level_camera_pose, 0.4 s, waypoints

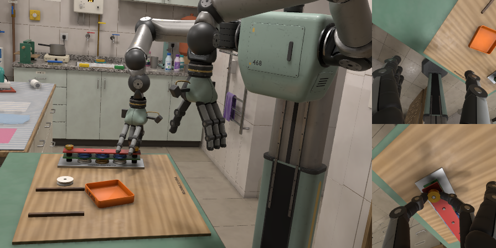R -145 446 1384, 0 100 0, -26 0 -97, 22, tips 0 -21 145, 23 100 131, 0 18 147, -23 100 131. L 44 265 955, 0 100 0, -71 0 71, 126, tips 0 76 145, 23 -74 147, 0 -74 147, -23 -74 147. Base. Camera 527, 2 24 97, 100 -9 0
R464611596500600500474500403022t500500500i500500500m500500500r500500500 L511566489500600500429500571126t500500500i500500500m500500500r500500500 B500500500

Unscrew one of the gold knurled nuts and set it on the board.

R464611596500600500566500425006t500511496i500489508m500482493r500489508
